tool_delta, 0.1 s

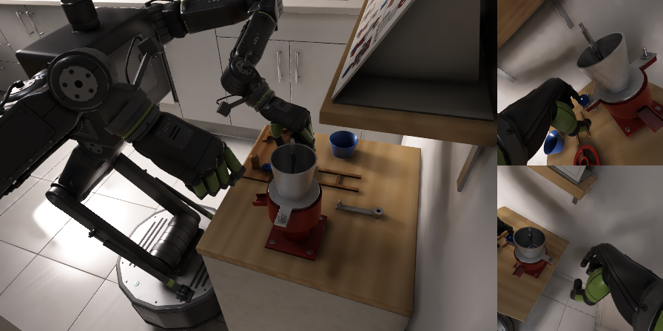R -93 363 363, 6 98 16, 93 0 -37, 16, tips 17 25 106, 17 68 108, 6 44 74, -10 40 66, -22 39 60. L 62 522 590, 22 96 -17, -83 27 48, 28, tips 15 -17 124, 14 -76 125, 7 -44 74, -10 -40 66, -21 -39 59. Base. Camera 686, -7 68 73, 99 10 0

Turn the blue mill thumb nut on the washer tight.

R500500500500500500501t500500500i500500500m500500500r500500500l500500500 L519506498500501501501t500501500i501498500m500500500r500500500l500500500 B500500500
